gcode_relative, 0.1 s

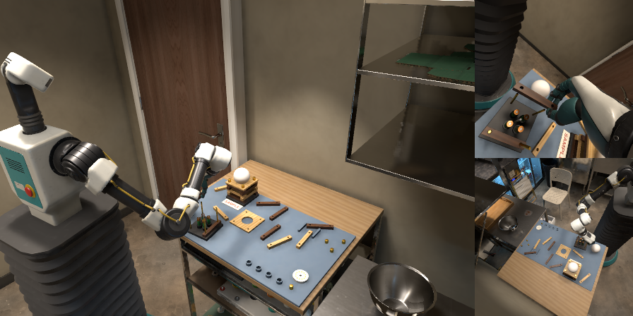R 400 -293 149, -2 2 -100, 7 100 2, 12, tips 15 34 124, 24 60 125, 6 61 125, -10 42 56, -22 41 51. Base. Camera -541 -1078 983, 74 47 -48, 51 -86 -5

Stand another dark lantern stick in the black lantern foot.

G91 G1 X0.0 Y0.0 Z0.0 A0.0 B0.0 C0.0 S0.0
